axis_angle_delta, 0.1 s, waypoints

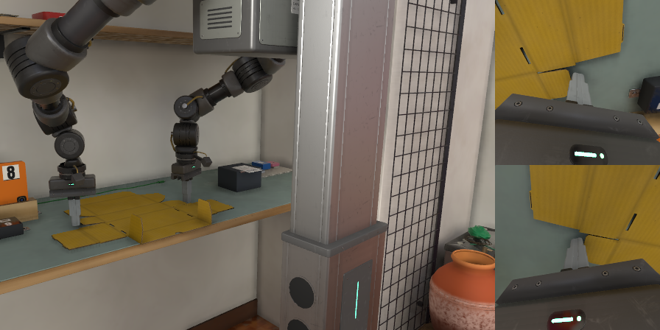R 504 -77 12, 0 0 -100, -40 92 0, 0. L 513 281 17, 0 0 -100, 45 89 -1, 0. Base. Camera -597 725 415, 70 -68 -21, -69 -72 2

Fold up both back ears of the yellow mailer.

right position: 0.0 0.2 0.0; rotation: 0.91 0.32 0.25 0.3
left position: 0.1 -0.7 1.5; rotation: -1.00 0.00 0.01 5.3
base: 0.0 0.0 0.0
